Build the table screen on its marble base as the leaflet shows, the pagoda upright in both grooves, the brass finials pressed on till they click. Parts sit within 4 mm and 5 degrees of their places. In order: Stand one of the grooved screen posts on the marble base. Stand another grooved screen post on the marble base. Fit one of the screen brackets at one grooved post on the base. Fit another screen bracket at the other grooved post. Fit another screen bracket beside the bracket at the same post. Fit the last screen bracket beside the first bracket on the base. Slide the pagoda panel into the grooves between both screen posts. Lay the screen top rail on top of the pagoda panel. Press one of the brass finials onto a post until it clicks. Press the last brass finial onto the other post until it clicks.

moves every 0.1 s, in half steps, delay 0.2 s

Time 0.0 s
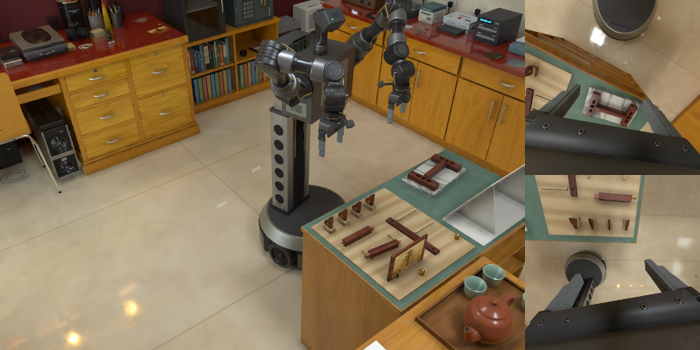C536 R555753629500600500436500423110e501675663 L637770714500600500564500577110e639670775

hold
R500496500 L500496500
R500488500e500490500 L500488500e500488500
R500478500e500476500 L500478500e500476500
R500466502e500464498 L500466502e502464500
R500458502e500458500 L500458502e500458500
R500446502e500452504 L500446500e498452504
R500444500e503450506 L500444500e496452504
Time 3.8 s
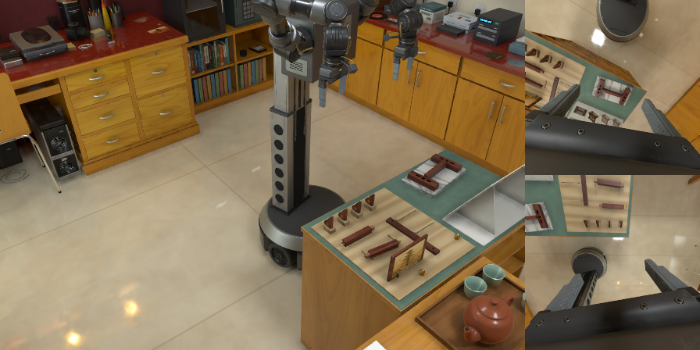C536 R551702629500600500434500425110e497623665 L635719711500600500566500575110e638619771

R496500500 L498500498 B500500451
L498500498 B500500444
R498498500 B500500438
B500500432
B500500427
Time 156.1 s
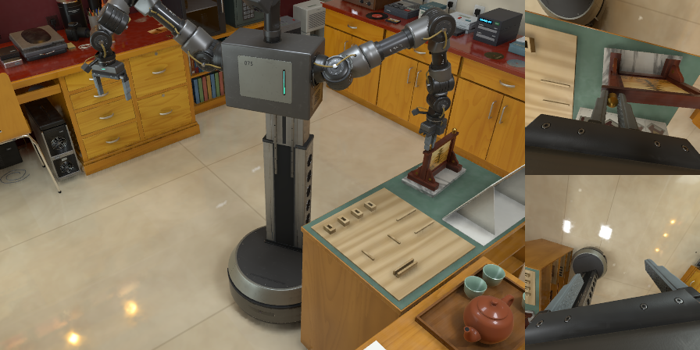C536 R359702648500600500408500539110e374623710 L664785673500600500582500557018e648654671

L500512500
L500512500
L498514500
L500520500
L502522498
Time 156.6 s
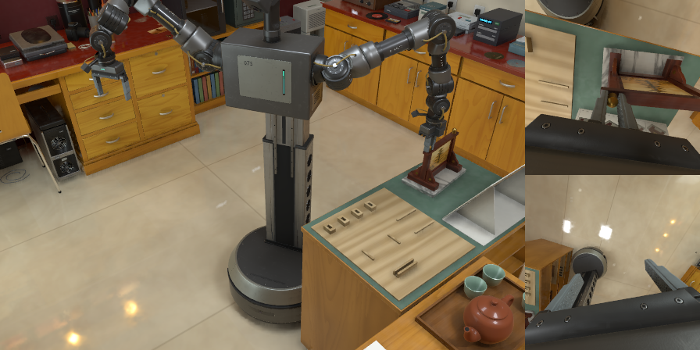C536 R358702648500600500408500539110e374623710 L663787673501600500582500557018e649656672

L504502500500500500500
L502502498500500502500
hold
hold
hold
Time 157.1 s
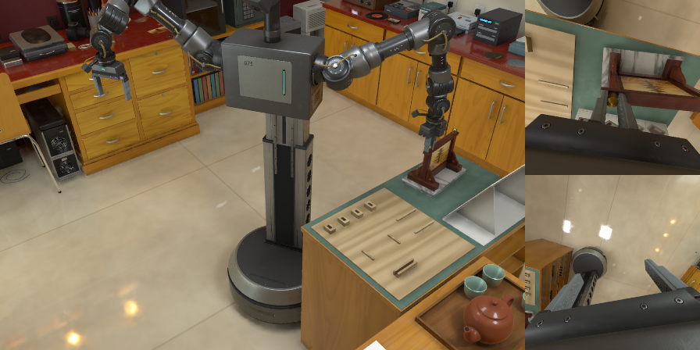C536 R359702648500600500408500539110e374623710 L664787673500600500582500558018e649655671

hold
hold
L500502500500500500520
hold
L498502500
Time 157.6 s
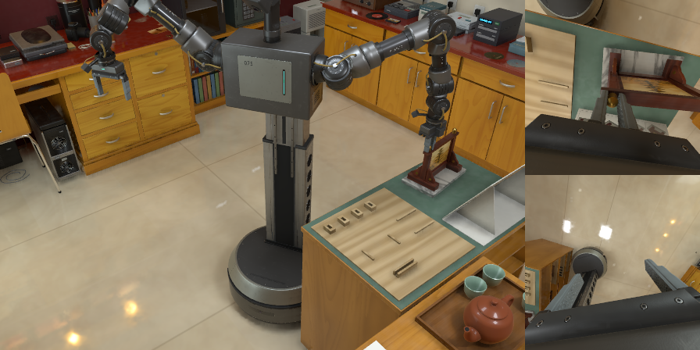C536 R359702648500600500408500539110e374623710 L664787673500600500582500558018e649656672

L498504498500500502500
L500502500
L500494500
L500480500
L494458501
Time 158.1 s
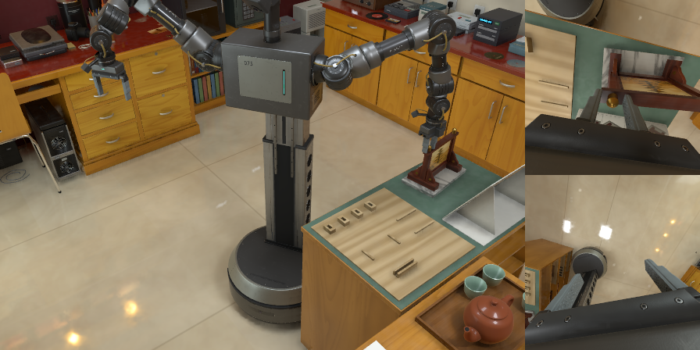C536 R359702648500600500408500539110e374623710 L663787673500600500582500558038e649655671

L482438504500500500540
L459426508500500500540
L437424512500500500540
L423428515500500500540
L419432516500500500540e453428486
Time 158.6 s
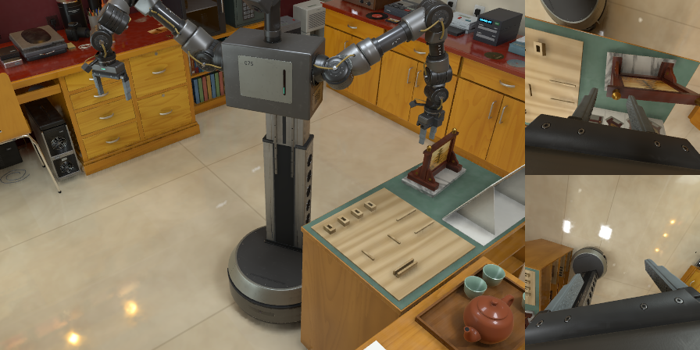C536 R359702648500600500408500539110e374623710 L656772674500600500582500558066e641640672

L433446512498500500529e464444463
L452462507e478466456
L476480502e489484473
L492494501
hold
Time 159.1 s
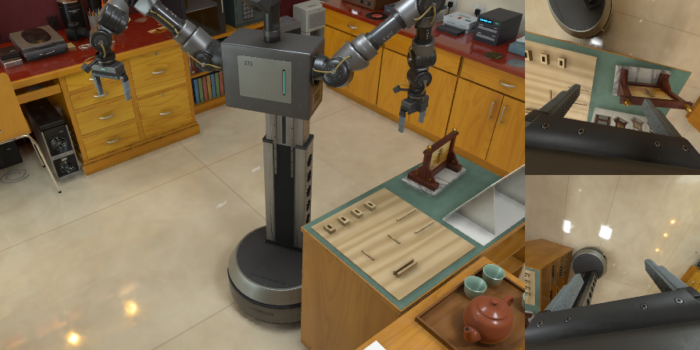C536 R359702648500600500408500539110e374623710 L641759677500600500582500558110e633628666

hold
hold
hold
hold
hold
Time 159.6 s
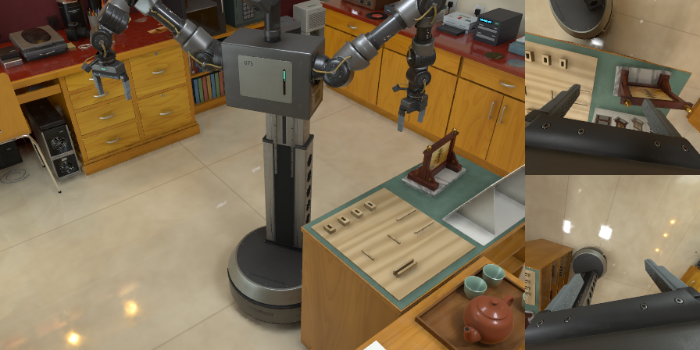C536 R359702648500600500408500539110e374623710 L641760677500600500582500558110e633628666

hold
hold
hold
hold
hold
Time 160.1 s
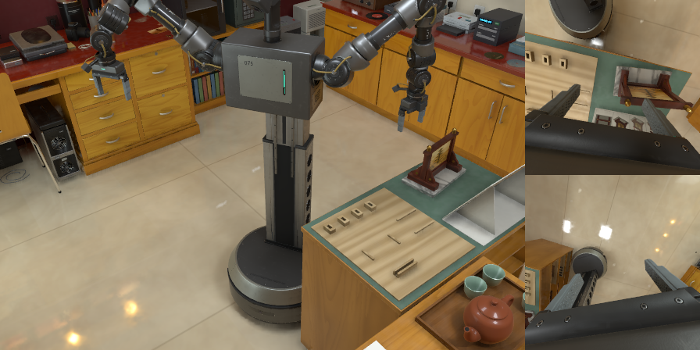C536 R359702648500600500408500539110e374623710 L642760677500600500582500558110e633628666

hold
hold
hold
hold
hold
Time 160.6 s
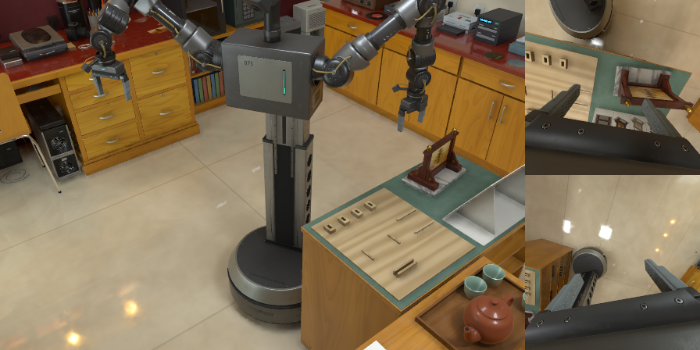C536 R359702648500600500408500539110e374623710 L641760677500600500582500558110e633628666

done
